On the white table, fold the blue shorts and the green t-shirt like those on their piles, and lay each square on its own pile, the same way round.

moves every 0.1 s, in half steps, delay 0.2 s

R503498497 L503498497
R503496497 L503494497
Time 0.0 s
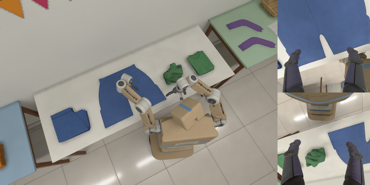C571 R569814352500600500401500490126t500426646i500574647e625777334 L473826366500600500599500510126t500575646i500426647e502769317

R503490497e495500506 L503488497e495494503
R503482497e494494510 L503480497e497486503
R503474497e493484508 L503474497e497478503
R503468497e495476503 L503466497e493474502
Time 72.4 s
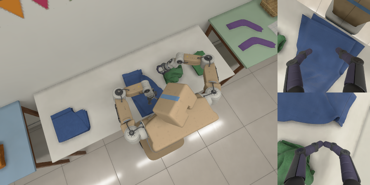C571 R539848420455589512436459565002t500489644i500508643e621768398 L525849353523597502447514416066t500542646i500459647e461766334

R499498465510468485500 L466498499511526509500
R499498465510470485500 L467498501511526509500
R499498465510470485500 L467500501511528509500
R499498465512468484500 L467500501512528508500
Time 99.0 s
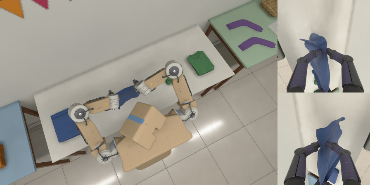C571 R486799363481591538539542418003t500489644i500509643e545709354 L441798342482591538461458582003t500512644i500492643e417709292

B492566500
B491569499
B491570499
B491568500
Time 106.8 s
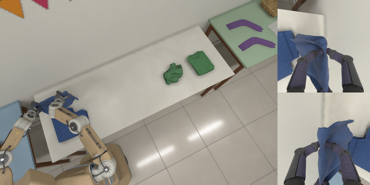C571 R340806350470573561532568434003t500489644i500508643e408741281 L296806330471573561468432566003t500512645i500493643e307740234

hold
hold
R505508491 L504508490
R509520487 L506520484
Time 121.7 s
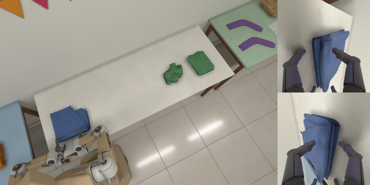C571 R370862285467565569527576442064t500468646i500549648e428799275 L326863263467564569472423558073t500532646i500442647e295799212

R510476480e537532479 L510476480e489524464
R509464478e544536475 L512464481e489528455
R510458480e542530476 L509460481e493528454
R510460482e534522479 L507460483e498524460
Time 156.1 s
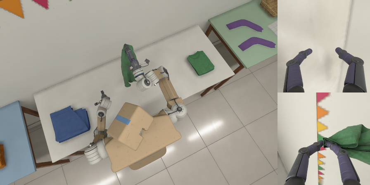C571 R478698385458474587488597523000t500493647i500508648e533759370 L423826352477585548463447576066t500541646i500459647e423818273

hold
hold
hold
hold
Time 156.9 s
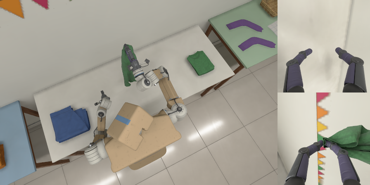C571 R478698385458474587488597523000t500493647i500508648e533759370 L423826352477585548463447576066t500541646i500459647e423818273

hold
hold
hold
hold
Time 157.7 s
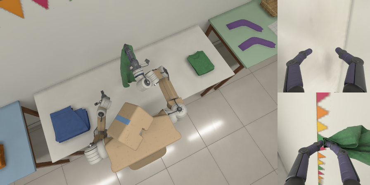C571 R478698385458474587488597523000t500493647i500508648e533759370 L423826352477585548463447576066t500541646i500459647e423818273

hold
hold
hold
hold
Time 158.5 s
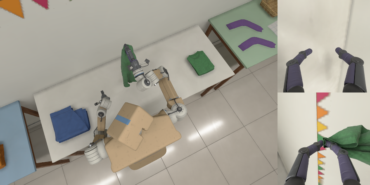C571 R478698385458474587488597523000t500493647i500508648e533759370 L423826352477585548463447576066t500541646i500459647e423818273

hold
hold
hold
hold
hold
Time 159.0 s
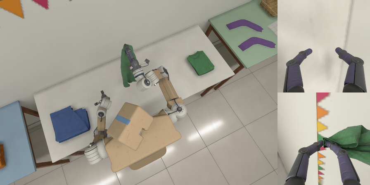C571 R478698385458474587488597523000t500493647i500508648e533759370 L423826352477585548463447576066t500541646i500459647e423818273

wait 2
L500492503504500501500
L494482516512502505500
L487464536523506507500e458488508
L482446554533510511500e435482510
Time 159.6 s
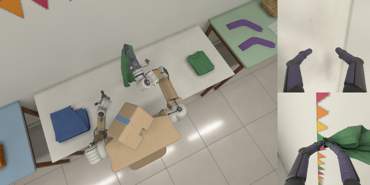C571 R478698385458474587488597523000t500493647i500508648e533759370 L423826352476584549463446575066t500541646i500459647e422818273

L479426564545514516500e415472508
L482412566552520517500e401460503
L487402560553528515500e388446497
L492402549552534514500e383432488
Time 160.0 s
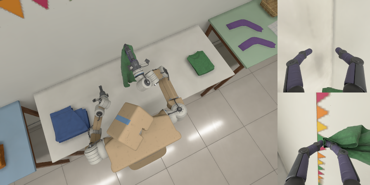C571 R478698385458474587488597523000t500493647i500508648e533759370 L419815364474568568473427563066t500541646i500459647e410814275

L494404534550540512500e379418476
L494416513542544510500e387410465
L492426493533544508500e396400451
L487440475524542506500e410398439
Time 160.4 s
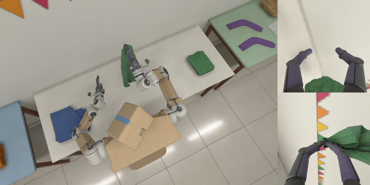C571 R478698385458474587488597523000t500493647i500508648e533759370 L417794376487535593494406535066t500541646i500459647e385799273

L481452462517538502500e428404431
L476462455510534498500e445414430
L476470452505528497500e460428433
L479476452501522496500e475444441
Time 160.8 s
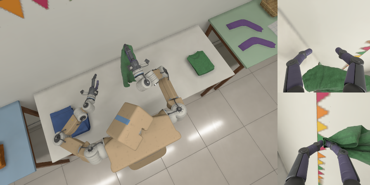C571 R478698385458474587488597523000t500493647i500508648e533759370 L414781372514517598505401516066t500541646i500459647e366779261

L485480460500518497500e484460451
L491486471500512497500e492472469
L496492486
hold
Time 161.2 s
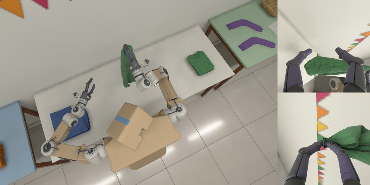C571 R478698384458474587488597523000t500493647i500508648e533759370 L409776362530514594505401513066t500541646i500459647e359766247

L503496500500502500500
hold
hold
hold
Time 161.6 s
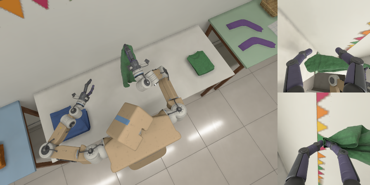C571 R478698385458474587488597523000t500493647i500508648e533759370 L409775361533514593504401513066t500541646i500459647e359764245

L504498498
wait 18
B498499500
B491494500
B479486500
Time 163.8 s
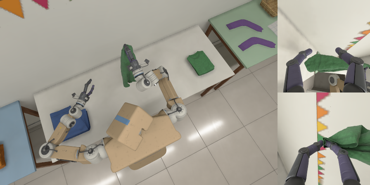C571 R478698385458474587488597523000t500493647i500508648e533759370 L409775361533514593504401513066t500541646i500459647e359764245

B467479500
B459474499
B453469499
L501498498 B451468499
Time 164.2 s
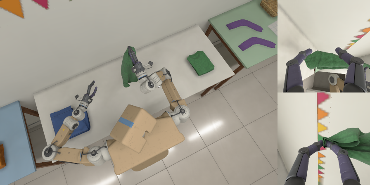C571 R486698380458474587488597523000t500493647i500508648e541759365 L417776356533514593504401513066t500541646i500459647e367764240

B452469500
B458473500
B466478500
B477485499
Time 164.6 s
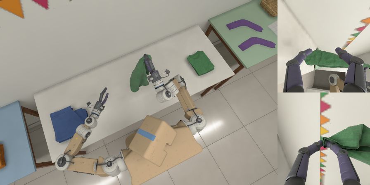C571 R509698366458474587488596523000t500493647i500508648e563759352 L439775343533514593505401513066t500541646i500459647e388764228

B488492499
hold
hold
hold
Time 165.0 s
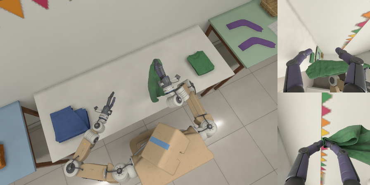C571 R520698360458474587488597523000t500493647i500508648e574759346 L450775336533514593505401513066t500541646i500459647e399764221

hold
hold
hold
hold
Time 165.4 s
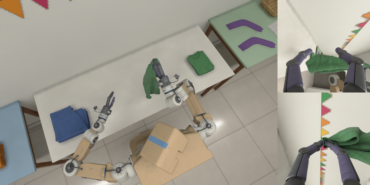C571 R518698360458474587489597523000t500493647i500508648e574759345 L449776336533514593504401513066t500541646i500459647e399764221

hold
hold
hold
hold
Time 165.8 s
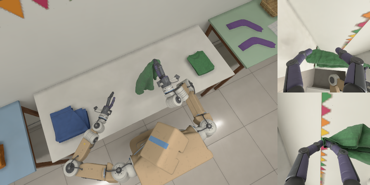C571 R519698360458474587488597523000t500493647i500508648e574759345 L449775336533514593504401513066t500541646i500459647e399764221

hold
R506526500496500499500
R507554501493500496500
R508566499491500495500
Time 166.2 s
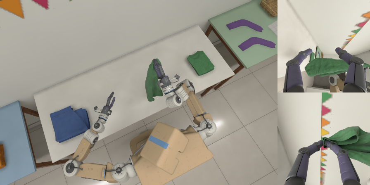C571 R519698360458474587488597523000t500493647i500508648e574759345 L449775336533514593504401513066t500541646i500459647e399764221

R508564499491500495500
R507566501490500496500
R507564501490500496500
R507564501491500495500
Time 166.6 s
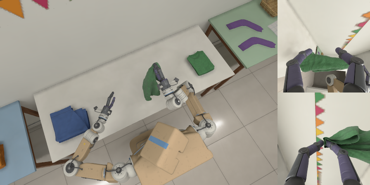C571 R520712360457481588492598517000t500493647i500508648e577768345 L449775336533514593504401513066t500541646i500459647e399764221

R507566501490500494500
R507562504488502495500
R505556507490500496500
R505558510488500495500
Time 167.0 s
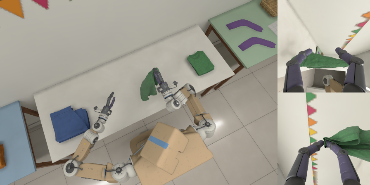C571 R520727361457489589495599510000t500493647i500508648e581776344 L449775336533514593504401513066t500541646i500459647e399764221

R506558508488500495500
R506558508488500495500
R505558510488500495500
R505560510488500495500
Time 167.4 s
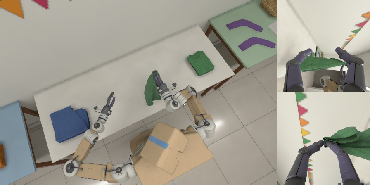C571 R521740363457497590499600503000t500493647i500508648e586783342 L449775336533514593504401513066t500541646i500459647e399764221

R504558511490500494500
R504556525490502494500
R505556542488502495500
R507552549487502497500
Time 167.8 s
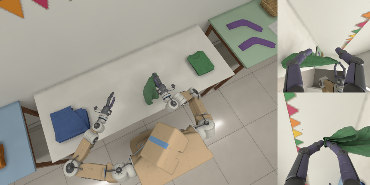C571 R521754365457506590503600495000t500493647i500508648e593788340 L449775336533514593504401513066t500541646i500459647e399764221

R507554549486502495500
R507552546487504494500
R506554548487504494500
R504552546487502494500
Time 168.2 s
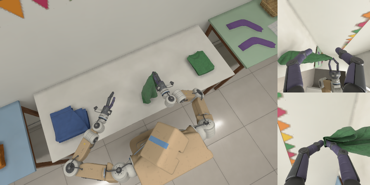C571 R522766375459516590506599485000t500493647i500508648e600789340 L449775336533514593505401513066t500541646i500459647e399764221

R506554548487502494500
R506554548488502495500
R506552548487502497500
R506554548486502495500
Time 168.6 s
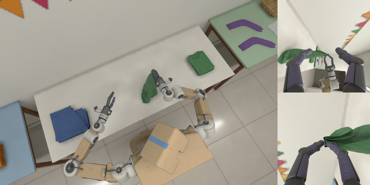C571 R523779387462527589511596475000t500493647i500508648e605789340 L449775336533514593505401513066t500541646i500459647e399764221

R506556548487502494500
R506556548488502495500
R507560549490502496500
R509560548491502498500
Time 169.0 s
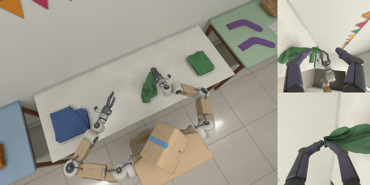C571 R523792397465536586514593466000t500493647i500508648e608785342 L450775336533514593505401513066t500541646i500459647e399764221

R510558546491502498500e494500500
R510560546490500496500
R509562548490500496500
R507562546491500498500
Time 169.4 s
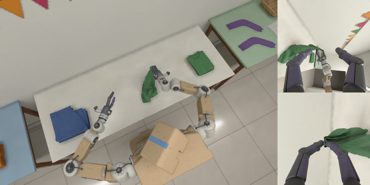C571 R525806408468543584515590459000t500493647i500508648e609782343 L450775336533514593505401513066t500541646i500459647e399764221

R506562545491502498500
R507562546490502496500
R506560545490500496500
R506560545490500496500
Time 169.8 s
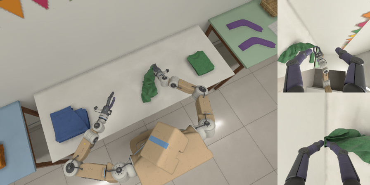C571 R526820419470550581517587453000t500493647i500508648e605783343 L450775336533514593505401513066t500541646i500459647e399764221

R505556542493502496500
R503534524494500498500
R500510506
R500496497500500500500
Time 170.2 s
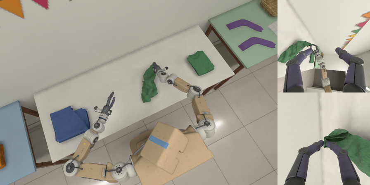C571 R527834430472557578519582447000t500493647i500508648e595784343 L450775336533514593505401513066t500541646i500459647e399764221

R503496497
hold
hold
hold
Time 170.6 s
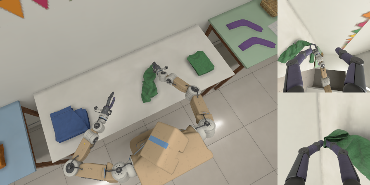C571 R527835431472557577519582446000t500493647i500508648e593784343 L449775336533514593505401513066t500541646i500459647e399764221

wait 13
R501496496
B500499500
R500498494 B501498500
R499498492 B502497500
R498498490 B502497500
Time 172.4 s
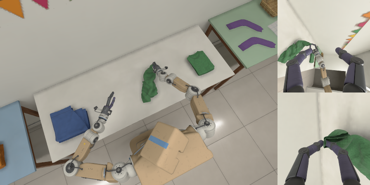C571 R527835431473557577519582446000t500493647i500508648e593784343 L450775336533514593504401513066t500541646i500459647e399764221

R495496490 B502496500
R495496488 B503494500
R493496486 B504493500
R493498486 B504493500
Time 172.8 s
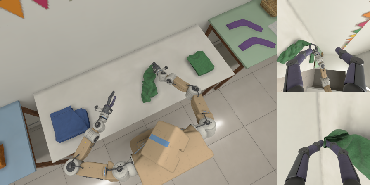C571 R527835431472557577519582446000t500493647i500508648e594784344 L451775338533514593504401513066t500541646i500459647e400764222

R490498484 B504492500
R490496481 B504491500
R489496479 B505491500
R489496479 B506490500
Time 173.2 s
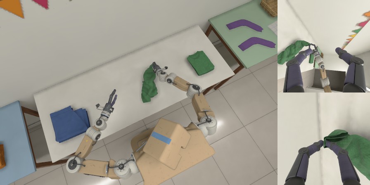C571 R527836431472558577520582446000t500493647i500508648e597785347 L453775341533514593504401513066t500541646i500459647e402764225

R486498480 B506489499
R487498478 B506488499
R486498474 B506488500
R486498474 B507487500
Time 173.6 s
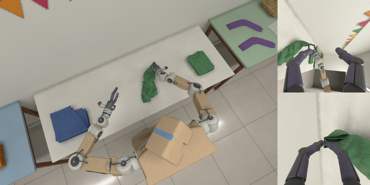C571 R527836431473558577519582446000t500493647i500508648e599786350 L456775345534514593504401513066t500541646i500459647e405764229

R483496474 B507487500
R483498474 B507487500
R483496471 B508486500
R483496471 B508485500
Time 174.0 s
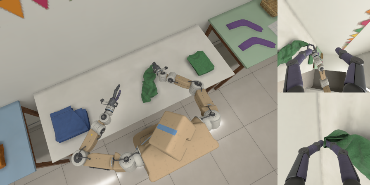C571 R527835431473558577519582446000t500493647i500508648e602787354 L460775350533514593505401513066t500541646i500459647e409764234

R481498473 B508485500
R483498471 B508486500
R481496470 B508486499
R481496470 B508485499
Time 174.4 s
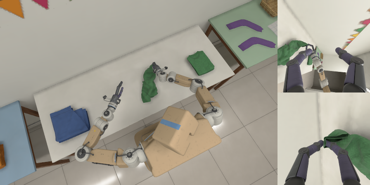C571 R527835431472557577519582446000t500493647i500508648e604788359 L464775356534514593505401513066t500541646i500459647e413764240

R481498473 B508485500
R480498472 B508484500
R483498471 B508485500
R481496470 B508485500
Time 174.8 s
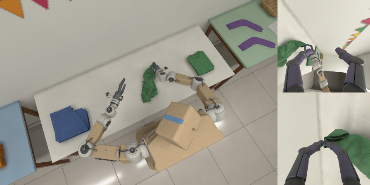C571 R526835430473557577519582446000t500493647i500508648e606789364 L469775362534514593505401513066t500541646i500459647e418764246

R481496470 B508485500
R483498471 B508485500
R484498475 B508486500
R483496474 B507486500
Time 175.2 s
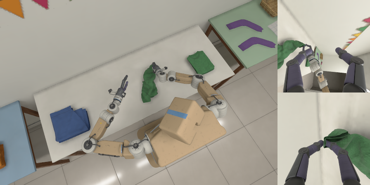C571 R526835430473557577519582446000t500493647i500508648e608790369 L473775368534514593505401513066t500541646i500459647e422764252

R483496474 B507486500
R486498474 B507487499
R484498475 B507488499
R486498477 B506488500
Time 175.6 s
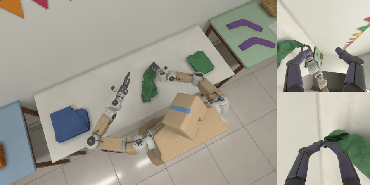C571 R526835430473557577519582446000t500493647i500508648e609790373 L477775374534514593505401513066t500541646i500459647e426764258

R487496478 B506489500
R487496478 B506489500
R489498482 B506490500
R490498484 B505491500
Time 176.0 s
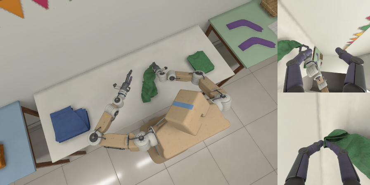C571 R526835430473557577519582446000t500493647i500508648e609791377 L481775378534514593505401513066t500541646i500459647e430764263

R489496482 B504492500
R492496485 B504493500
R495496485 B504493500
R496498489 B503494500
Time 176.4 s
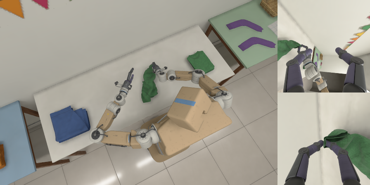C571 R526835430473558577519582446000t500493647i500508648e609791379 L483775382534514593505401513066t500541646i500459647e432764266

R497498492 B502495500
R497496492 B502496500
R498496493 B502497500
R501498496 B501498500
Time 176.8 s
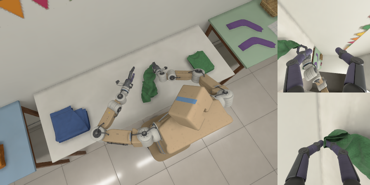C571 R526835431473558577519582446000t500493647i500508648e610791381 L485775384534514593505401513066t500541646i500459647e434764269

R501498496
hold
hold
R503496500
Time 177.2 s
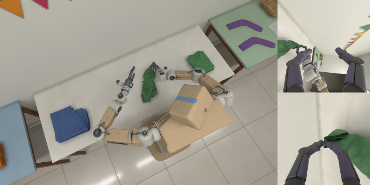C571 R526836430473558577519582446000t500493647i500508648e610791382 L485775385534514593505401513066t500541646i500459647e435764270

hold
hold
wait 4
L508514491491492495500t500490500i500510500
L513532485480484490500t500496500i500505500
